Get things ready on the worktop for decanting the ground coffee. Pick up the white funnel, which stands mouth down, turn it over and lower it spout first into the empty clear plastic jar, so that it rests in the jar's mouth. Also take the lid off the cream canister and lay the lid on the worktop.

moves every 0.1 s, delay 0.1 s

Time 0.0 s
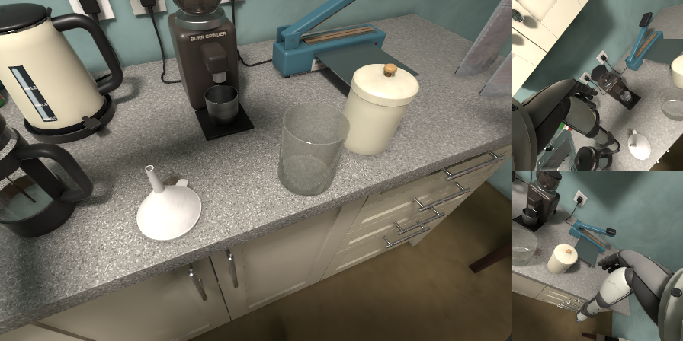C550 R584507317500600500483500599081t513490603i518589604m503590605r489590602l476588586e629518254 L482489316500600500516500401081t513510603i518411604m503411605r489410602l476412586e414471269

hold
L499505500500498500500t500497501i500503501m500504500r500504500l500503501
L497512499500495500500t500493501i500507501m500507500r500507500l500505503
L493522498500491500500t500490501i500510501m500510500r500510500l500507504
L491531497500488500500t500489500i500510500m500511500r500510500l500506503
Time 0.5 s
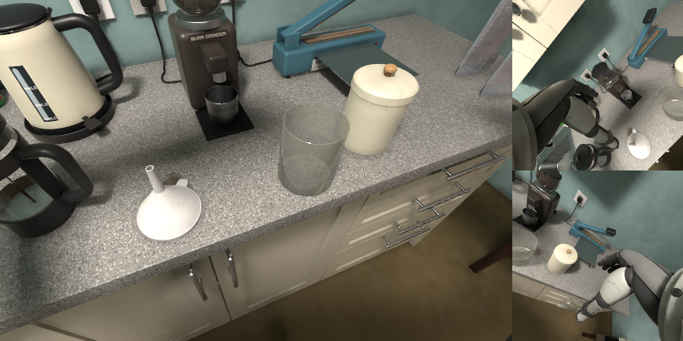C550 R584507317500600500483500599081t513490603i518589604m503590605r489590602l476588586e629518254 L481492315500600500521500402076t513505605i518417606m503416605r490415602l476416588e413471269

L489538497500485500500t500490500i500510500m500511500r500511500l500506503
L488543497500483500500t500490500i500510500m500511500r500511500l500507502
L488545496500482500500t500494500i500510500m500511500r500511500l500509502e495506503
L488545496500482500500t500495500i500504500m500505500r500505500l500508501e498505504
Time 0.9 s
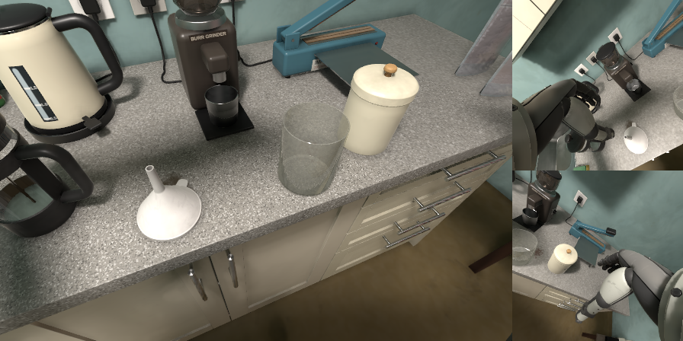C550 R584507317500600500483500599081t513490603i518589604m503590605r489590602l476588586e629518254 L477509314500600500543500410050t513493605i518430606m503430605r490429602l477426592e410474270

L488544496500483500500t500496500i500504500m500504500r500504500l500501499
L487544496499483500500t500496500l500498498
L487545497500482500500t500499500i500501500m500501500l499497498
L488545497500482500500t500491499i500506499m500503499l499502498
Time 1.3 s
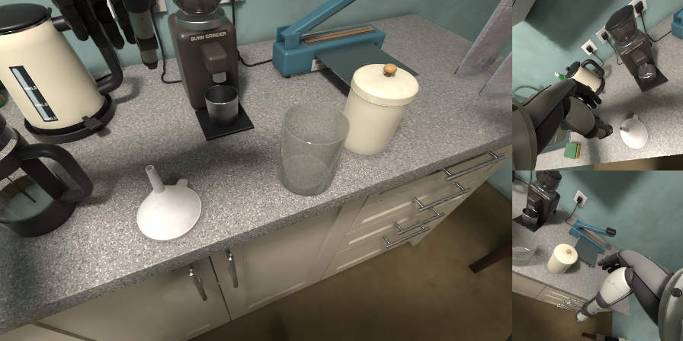C550 R584507317500600500483500599081t513490603i518589604m503590605r489590602l476588586e629518254 L471528312500600500565500424040t513488605i518435606m503435605r490435602l478431593e409478273

L489544496500483500500t500499500i500501500m499500500l499497499e503512513
L488543496500483500500t500499500i500499500m500499500l500502500e504511512
L489540497500486500500t500502500e502513512
L491536497500489500500e506505508
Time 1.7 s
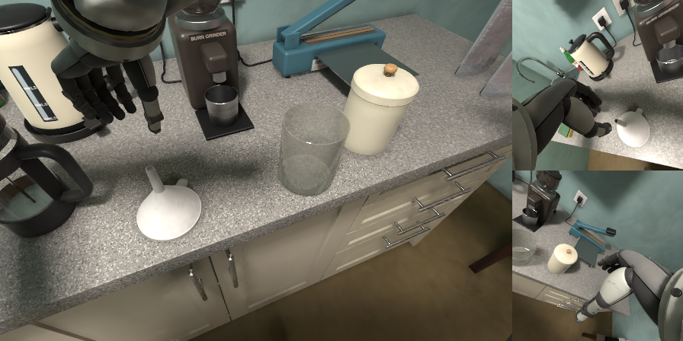C550 R584507317500600500483500599081t513490603i518589604m503590605r489590602l476588586e629518254 L466547311500600500582500442037t513485604i518436605m503435605r490435602l477432592e411483279

L493528497500493500500e507500504
L495519498500496500500e505501503
L497511499
hold
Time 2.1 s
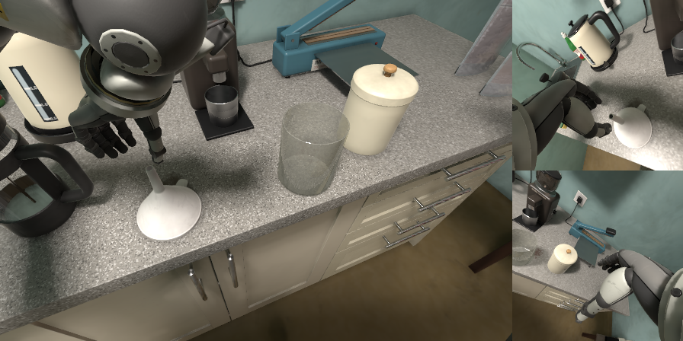C550 R584507317500600500483500599081t513490603i518589604m503590605r489590602l476588586e629518254 L463558310500600500587500450038t513486604i518435605m503435605r490435602l477433592e412485281

L500501501
hold
hold
L500503500t500496500i500504500m500504500r500504500l500503500
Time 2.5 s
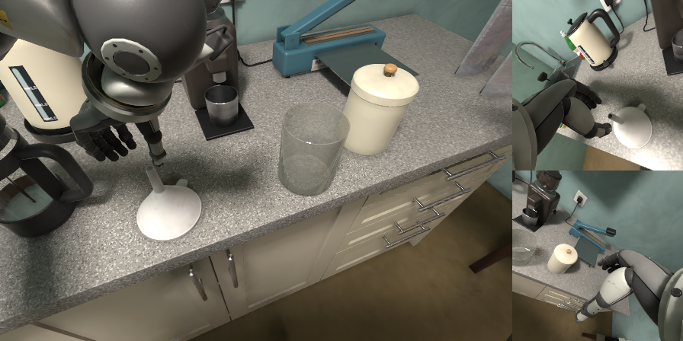C550 R584507317500600500483500599081t513490603i518589604m503590605r489590602l476588586e629518254 L463558310500600500587500450038t513486604i518435605m503435605r490435602l477433592e412486282

L499508501t500495500i500505500m500505500r500505500l500505500
L499514501i500505500m500505500r500505500
L499519501t500496500i500505500m500505500r500505500l500505500
L499520501t500496500i500505500m500505500r500504500l500505500
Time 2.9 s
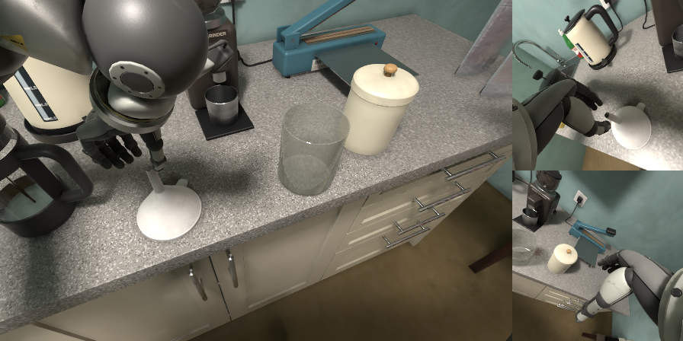C550 R584507317500600500483500599081t513490603i518589604m503590605r489590602l476588586e629518254 L463563310500600500587500450028t513481604i518440605m503440605r490440602l477438592e412487283

L499520501r500503500
L499517501t500496500i500505500m500505500r500505500l500505500
L500513500t500496500i500505500m500505500r500505500l500505500
L500508500t500496500i500506500m500505500r500505500l500505500
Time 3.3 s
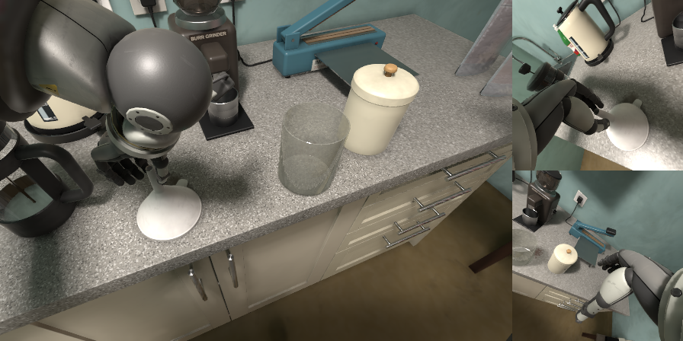C550 R584507317500600500483500599081t513490603i518589604m503590605r489590602l476588586e629518254 L463570311500600500587500450018t513477604i518446606m503446605r490446602l477444592e413492286

Lt500496500i500506500m500505500r500505500l500505500
Lt500496500i500506500m500505500r500505500l500505500
Lt500501500i500500499m500505500r500505500l500505500
Lm500505500r500505500l500506500
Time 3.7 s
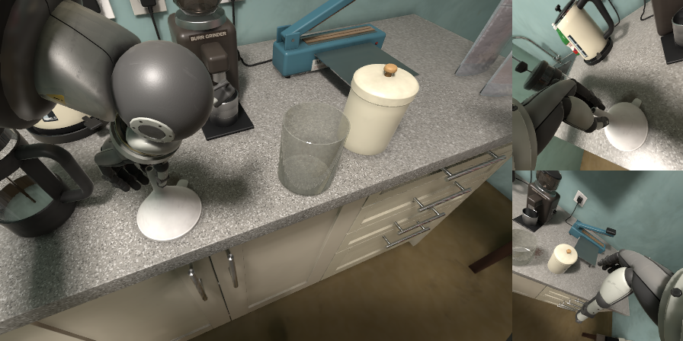C550 R584507317500600500483500599081t513490603i518589604m503590605r489590602l476588586e629518254 L463572311500600500587500450011t513475605i518451606m503452605r490452602l477450592e414493287

Lm500505500r500505500l500505500
Lt500491498i500505499m500500499r500504500l500504500
Lt501485496i500508498m500500498
Lt501484495i500508498m500501498
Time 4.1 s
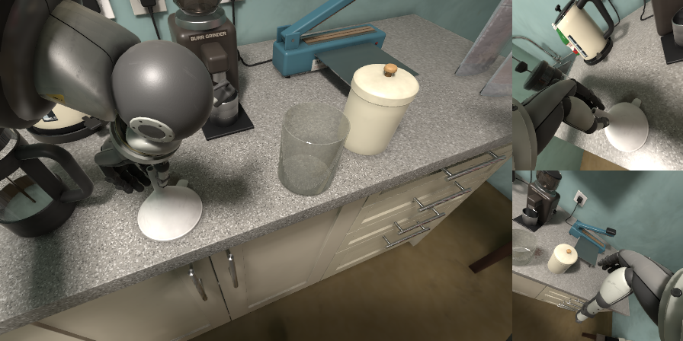C550 R584507317500600500483500599081t513490603i518589604m503590605r489590602l476588586e629518254 L463572311500600500587500450009t513475605i518451605m503454606r490458602l477456592e413493287

R497501501500500502500t500503501i500497501m500496500r500496500l500497501 L500496500t501487496i499508498m500504498
R493503502499500505500t500507501i500493501m500493500r500493500l500495503 L500489500i499509497
R489505503499499509500t500510501i500490501m500490500r500490500l500493504 L500482500t501489497i499510497
R484507505498499513500t500511500i500490500m500490500r500490500 L501477501500500498500e496487489
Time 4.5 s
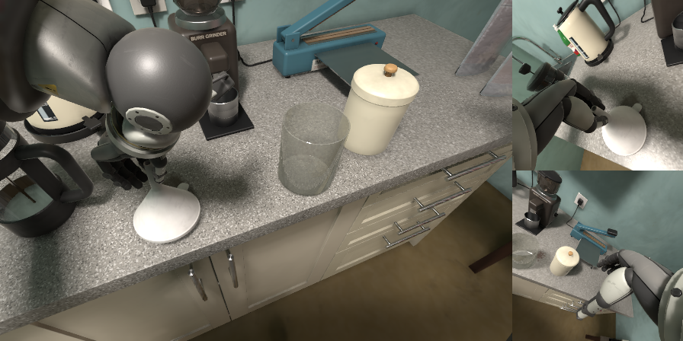C550 R582508317495600499483500599076t513495605i518583606m503584605r490584602l476584588e629518254 L463569311500600500587500450008t512473604i518451606m503453605r490458602l477457592e413492286

R480509507498499516500t500510500i500490500m500489500r500490500l501494503 L501475503501499494500e489488485
R478510507498499518500t500511500i500490500m500489500r500490500l501493502 L501477505502498491500e483492484
R476511507498499519500t500511500i500489500m500489500r500489500l500490502 L502481507503497487500
R476511508498499519500t500511500i500489500m500489500r500489500l500490500 L504484509504497484500
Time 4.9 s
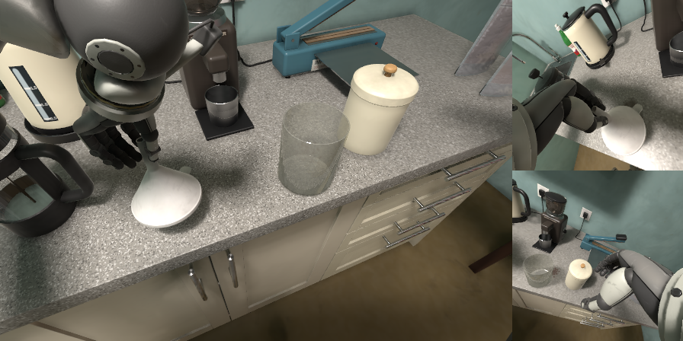C550 R573511320472596496482498598050t513508605i518570606m503570605r490571602l477574592e629523256 L464559312510599502587492451008t512473604i518452606m503454605r490458602l477457592e409488281

R476511508497499519500t500506500i500498500m500498500r500494500l499493499 L504486509504497483500
R476511507497499519500t501521496i500490498m500495499r500495500l500494498 L503487508504497483500
R477511507498499519500t500499500i500497500m500497500r500498500l500506499 L504488509504496482500t503488497
R477512508498499519500t500498500l500504500 L504488510504496482500
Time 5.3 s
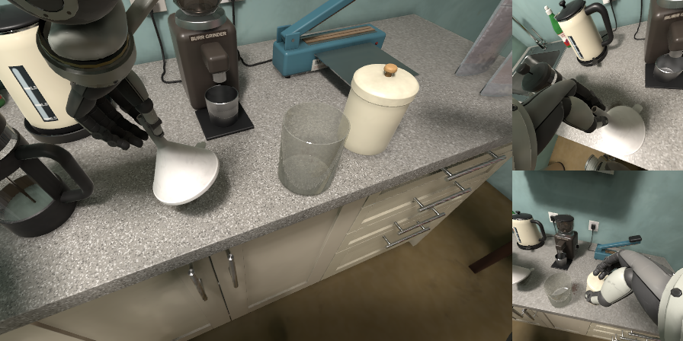C550 R562516323446584492481497598025t513524603i518560605m503563605r490562602l477564592e628532259 L466553316534593509585473455008t512473604i518452606m503454605r490458602l477457592e400490275

R476512508498499519500l500498500 L504488509504497482500
R476512507498499519500i500501500 L504488509504497482500e482509486
R476511507498499519500 L504488509504497482500
R476512508497499519500 L504488509504496482500
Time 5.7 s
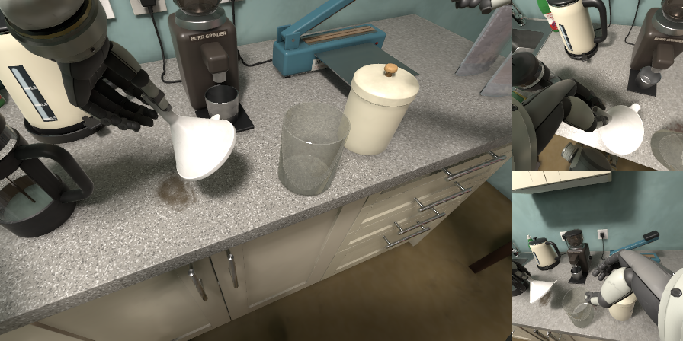C550 R551520326425565489481494598030t513518604i518560605m503561605r490562602l477564592e626545262 L469547320557580517577454457008t513473605i518452606m503454605r490458602l477457592e392495269

R475512508497499519500 L504488509504496482500
R475513507498499519500 L504488509504497482500
R475513507498499519500 L505488509504497482500
R475513507498499519500 L505489509504497482500i499510496m501502499
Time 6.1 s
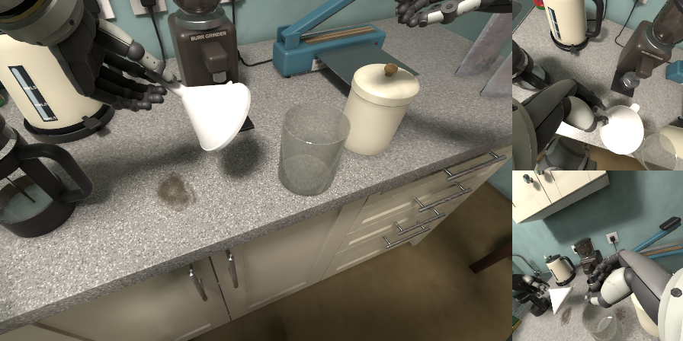C550 R540524329410541485481493598030t513518604i518561605m503561605r490562602l477563592e621559264 L471541324575561524565437457008t513473605i518452606m503454605r490458602l477457592e386500265

R475512508498499519500 L505489509504496482500
R475512507497499519500 L504489509503496482500e493510493
R474513507497499519500 L505489509504497482500e493508492
R474513507498499519500 L505489509504497483500e493510494
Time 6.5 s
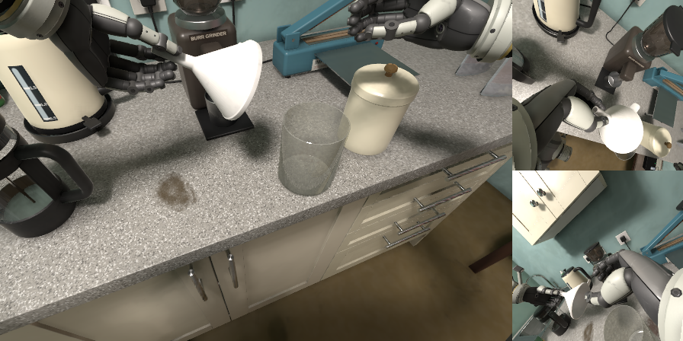C550 R529529332403514483481491598030t513518604i518561605m503561605r490562602l477563592e612573266 L474536329587538531549424457008t513474605i519452606m504453605r490458602l477457592e382506262

R475512507498499518500 L505490508504497483500e495510496
R477511507498499516500 L505491508503497484500e496511498
R481509505498500513500 L504492506503497487500e497509499
R485507503499500510500 L503494505502498490500
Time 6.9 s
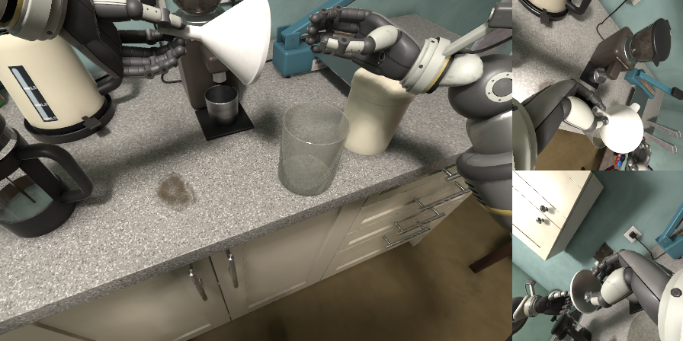C550 R519533335402489481482489598030t513518604i518561605m503561605r490562602l477563592e599588267 L476531332592515537532417454008t513474605i519452606m504453605r490458602l477457592e380510260

R491505502499500507500 L502496503502499494500
hold
R500500500 L501499500500500499500
hold
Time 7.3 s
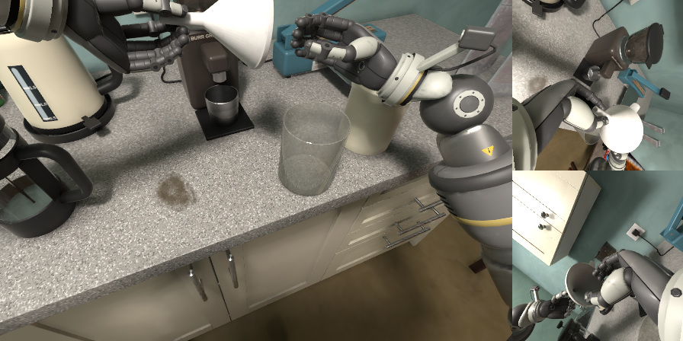C550 R515534335404480482483489598030t513518604i518561605m503561605r490562602l477563592e593593266 L477529333592507538526416453008t513474605i519452606m504453605r490458602l477457592e379512260

Ri500499500r500499500 L500501500
R497500498500501500500t500503500i500496500m500496500r500496500l500496500
R493498493500503499500t500504500i500495500m500495500r500495500l500495500
R488497489499505499500i500495500m500495500r500495500l500495500
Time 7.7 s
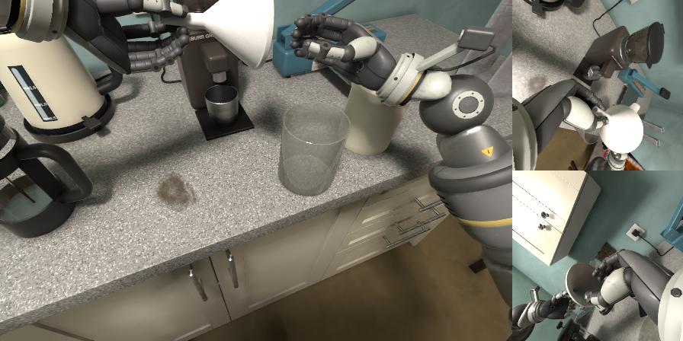C550 R515534335403481483485489598027t513519604i518558605m503559605r490559602l477561592e593593266 L477529333592507538526416453008t513474605i519452606m504453605r490458602l477457592e379512260

R484496485499506499500t500504500i500496500m500495500r500495500l500495500
R482495486500505499500m500497500r500497500
R482495489500503500500t500503500i500498500m500498500r500498500 Lt503487496m500502500
R484497493500502500500t500503500i500495500m500496500r500496500l500496500
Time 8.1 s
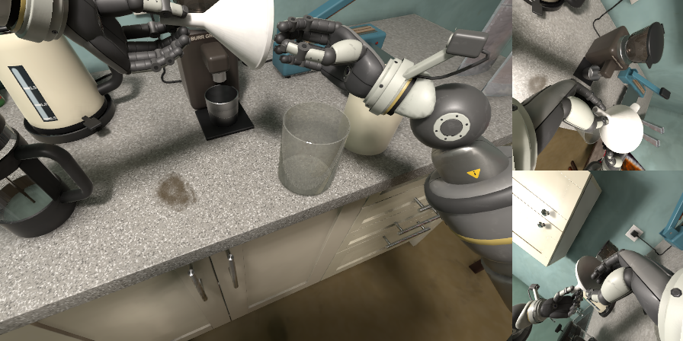C550 R508532330402482490492490599018t513523604i518554605m503553605r490554602l477555592e594593265 L477529333592507538526416453008t513474605i519452606m504453605r490458602l477457592e379512260

R488498496t500504500i500495500m500495500r500495500l500495500
R493498498t500504500i500494500m500495500r500495500l500495500
Rt500504500i500494500m500495500r500494500l500495500
Rt500504500i500494500m500495500r500494500l500495500
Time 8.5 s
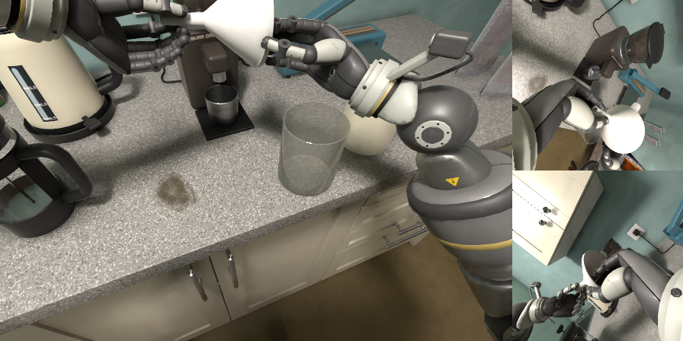C550 R503531328402482491493490599008t513528604i518548606m503548605r490548602l477550592e588596267 L477529333592507538526416453008t513473605i519452606m504453606r490458602l477457592e379512260

Rt500504500i500495499m500494499r500495500l500495500
Rt500504500l500496500
Rt500504499i500496499m500499500r500495499l500495500
Rt501511496i499493498m500499499r500497499l501495500
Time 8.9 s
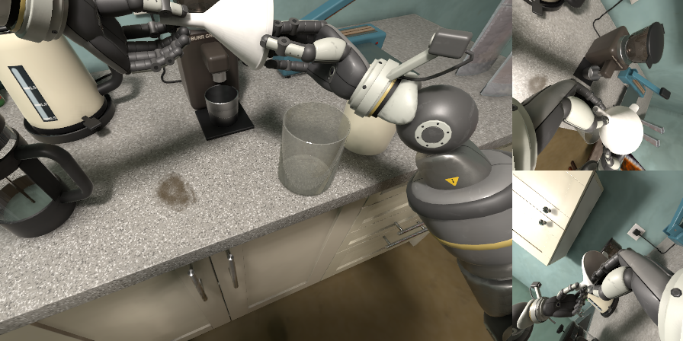C550 R503531328402482491493490599001t513530605i518544606m503542605r489544603l476544592e588596267 L477529333592507538526416453008t514473605i519452606m504453606r490458602l477457592e379512260

Rt502517493i499489496m500498498r501497498
Rr501496498 Lt502488496m500502499
Rt501518493i499488495m500496499r501496498 Lt501494498i499505498m500501499
R501501500r500497498 L501500501t500501500i500499500m500499500
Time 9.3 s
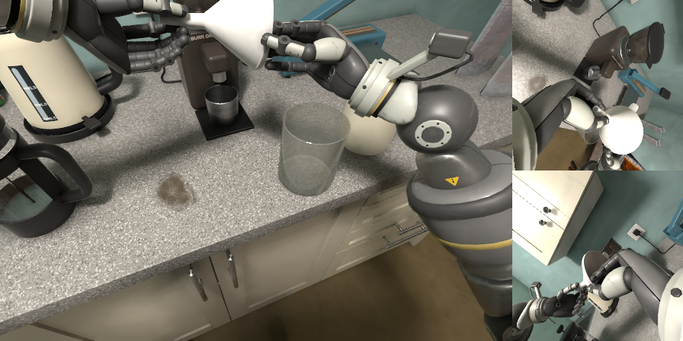C550 R503531328402482491493490599000t514532604i519543606m503542604r489543603l477540592e588596267 L477529333592507538526416453008t514473605i519452606m504453606r490458602l477457592e379512260

R502501500 L502500501r500499500l500499500
Rm501498499 L502500501m500499500
R502500501 L502500500t500501500i500499500m500499500r500498500l500498500
R502500501 L502501500i500499500m500498500r500497500l500497500
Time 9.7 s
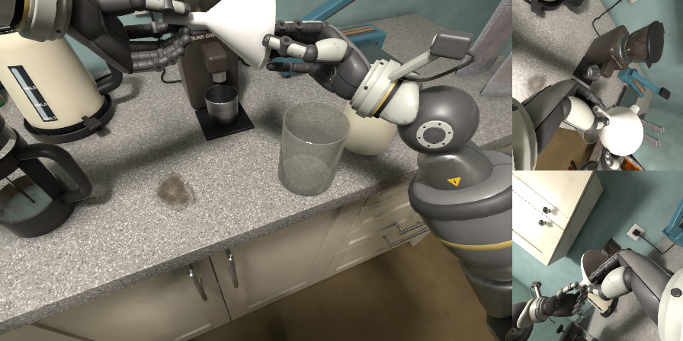C550 R504531328402482491493490599000t514531605i521542605m504540604r489543602l477540592e588596267 L477529334592507538526416453011t513475605i519450606m504452606r490457602l477456592e380512261

R504501501 L498500499t500505500i500494500m500494500r500494500l500495500
R506501501501499499500 L491499497t500507500i500492500m500490500r500490500l500490500
R507499500503499496500 L482498493t500509500i499490500m500488500r500488500l499487500
R509498500504498493500 L475498490t499509500i499490500m500488500r500486500l500484500
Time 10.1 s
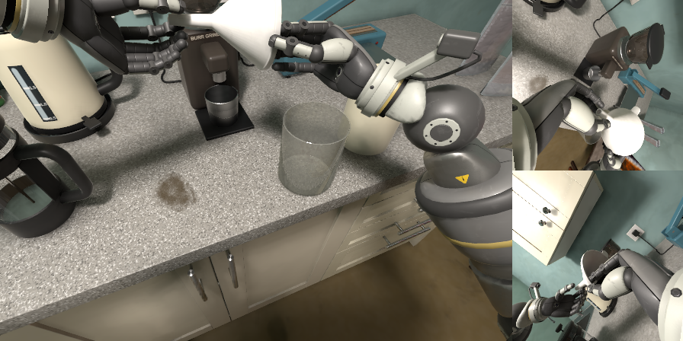C550 R506532328402483490492489599000t514531605i521542605m504541604r489543602l477540592e591594266 L475529333592507538526415453024t513481605i519444606m504444606r490449602l477448592e379512259

R510498499506497490500e528475504 L470497488t499508500i499490500m500490500r500485500l500488500
R510497499508497487500e529471506 L466496488l501490500
R509497498509497486500 L466496488t500502499i500497499
R508497498510496485500i495488495r501497499 L468497489
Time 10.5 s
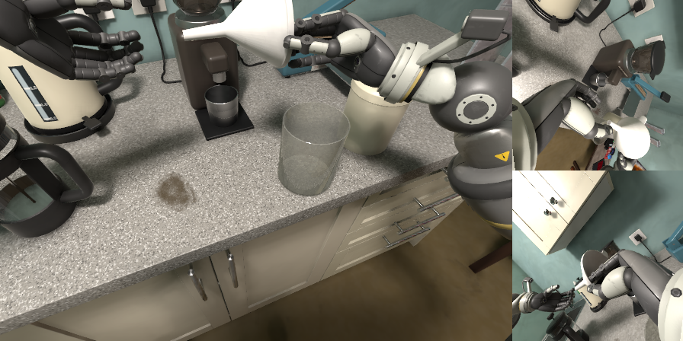C550 R510531328401501486486481597000t514531605i521542605m504541604r489543602l477540592e601585268 L462528328592507538526416453044t512489605i518433606m503433606r490433602l477432592e373516247

R509496498510495485500 L474498491
R509496498510496484500 L480498493
R509496497509496484500 L488499495
R508496497509496485500
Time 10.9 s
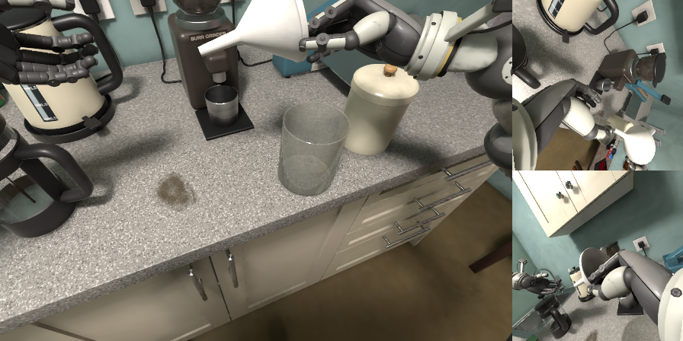C550 R514531327405525482475472593000t514529605i522540605m504540604r489544603l477540592e609575271 L452527324592507538526416453044t513489604i518433605m503432606r490432602l477430592e370520236

R508496498510496485500
R508497498510496485500
R508497497509496485500r501495498
R507496496509496485500
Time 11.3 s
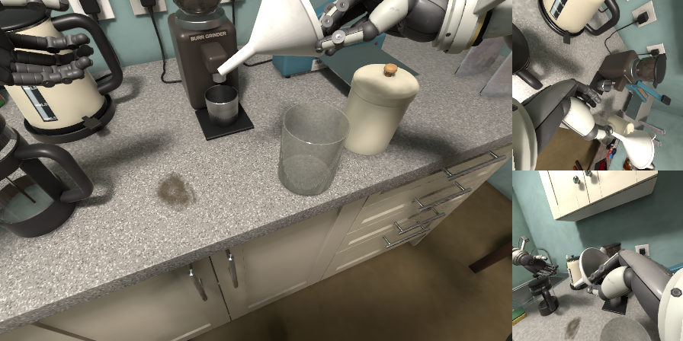C550 R518530326414548481462466586000t514529605i522540605m504540604r489544603l477540592e613566274 L451527324592507538526416453044t513489604i518433605m503432606r490432602l477430592e370520235

R508496497510496484500
R508496497510496484500
R507497497510496485500
R507497496509496485500
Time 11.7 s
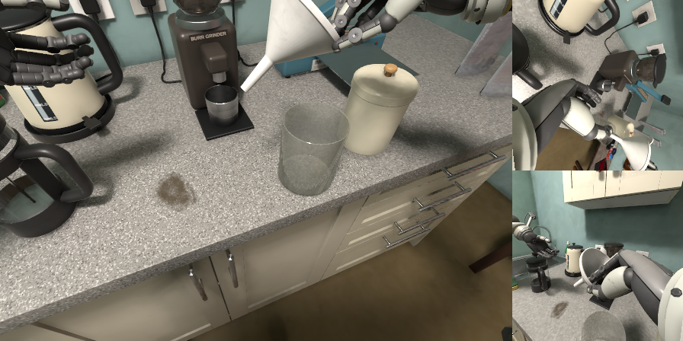C550 R521529324429569485449465579000t514529605i522540605m504540604r490544603l477540592e615558278 L451527324592507538526416453044t513489604i518433605m503432606r490432602l477430592e370520235

R507497496509496485500t501521492
R507496497510496485500
R507497497510495484500
R507497496509496484500
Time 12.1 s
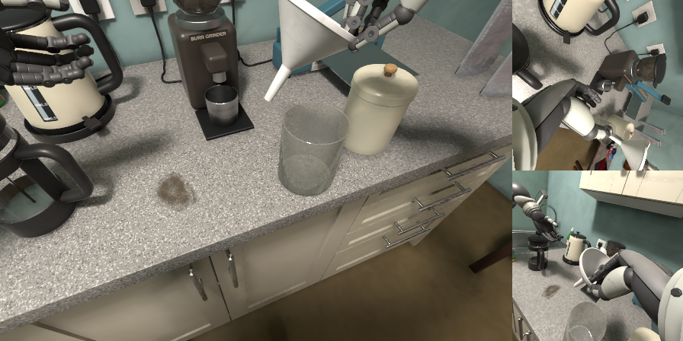C550 R525528323447585493437467570000t514529605i522540605m504540604r490544603l477540592e615551281 L451527324592507538526416453044t513489604i518433605m503432606r490432602l477430592e370520235

R507497496509496485500
R507498496510496485500
R506498496509496485500
R506498496508496486500
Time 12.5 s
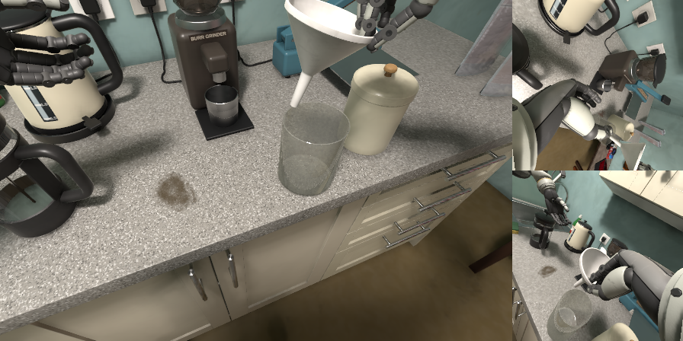C550 R529528322468595503426474562000t514529605i522540605m504540604r490544603l477540592e615546285 L451527324592507538526416453044t513489604i518433605m503432606r490432602l477430592e370520235

R505498497507497489500
R504499498506498492500
R502499499504498495500t502521491r501494497
hold
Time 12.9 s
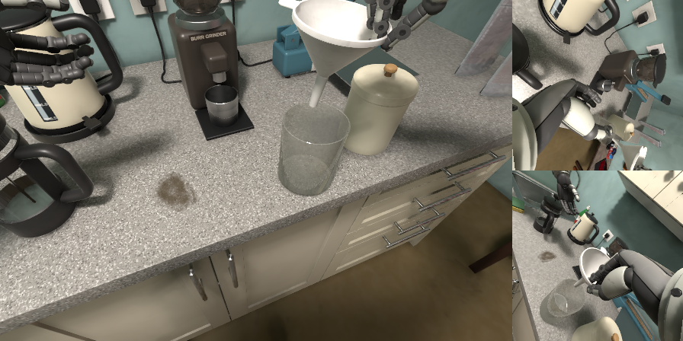C550 R531527321483598511420480557000t514529605i522540605m504540604r490544603l477540592e614542287 L451527324592507538526416453044t513489604i518433605m503432606r490432602l477430592e370520235

R500500500
hold
Rr500496498
R500505500499500499500
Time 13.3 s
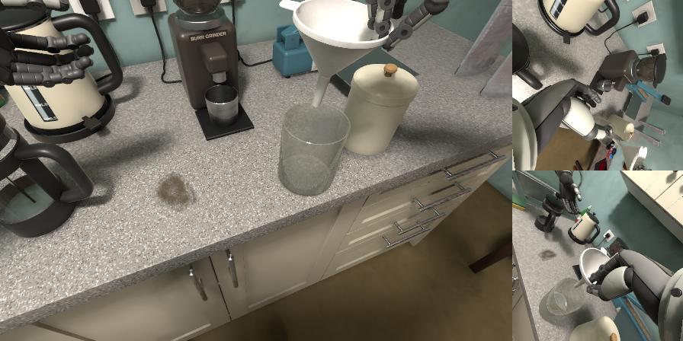C550 R531527321484598512419480556000t514529605i522540605m504540604r490543602l477540592e613542288 L451527324592507538526416453044t513489604i518433605m503432606r490432602l477430592e370520235

R499513502
R499523503499500498500
R500532504498501497500
R500537505498500496500
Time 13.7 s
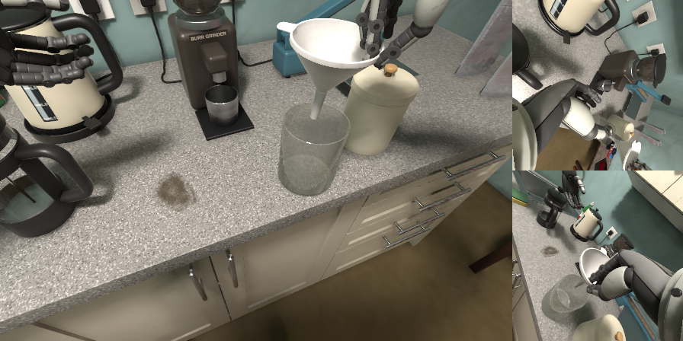C550 R531534322486599510419483556000t514529605i522540605m504540604r490543603l477540592e614543286 L451527324592507538526416453044t513489604i518433605m503432606r490432602l477430592e370520235

R500539505498500496500
R500537504
R500534502499500498500
R500527501
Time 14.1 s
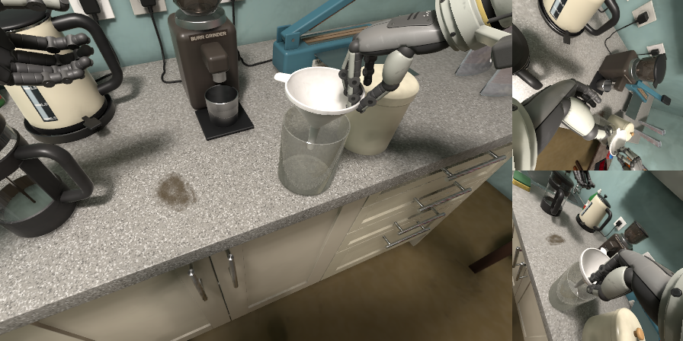C550 R531551324490599507419488557000t514529605i522540605m504540604r490543603l477540592e616548281 L451527324592507538526416453044t513489604i518433605m503432606r490432602l477430592e370520235

R500521500
R500515500
R500509500
R500504500
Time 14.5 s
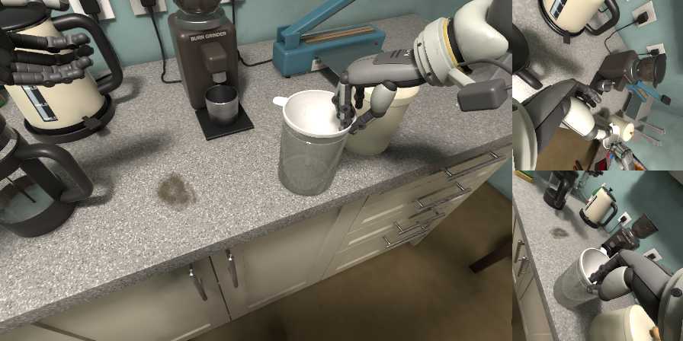C550 R531559324491599507418489557000t514529605i522540605m504540604r490543603l477540592e618550277 L451527324592507538526416453044t513489604i518433605m503432606r490432602l477430592e370520235

hold
R500500500
hold
hold
Rt501510497i496494498m500499500r500498499
